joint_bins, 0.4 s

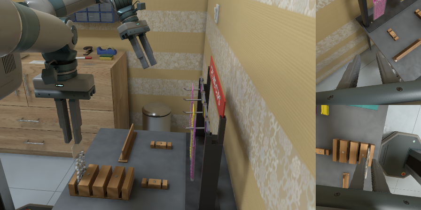R joints 109 40 -107 139 -84 76 5, 407 -158 176, 1 0 -100, -100 -1 -1, 15. L joints 121 67 -114 133 83 -62 41, 543 277 250, 44 -23 -87, -46 -89 0, 40. Torso joints 689. Base. Camera 683 -709 540, -10 90 -42, 99 11 1

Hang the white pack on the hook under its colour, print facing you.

123 127 125 128 120 126 131 29 128 128 128 128 128 128 128 79 128 128 128 128
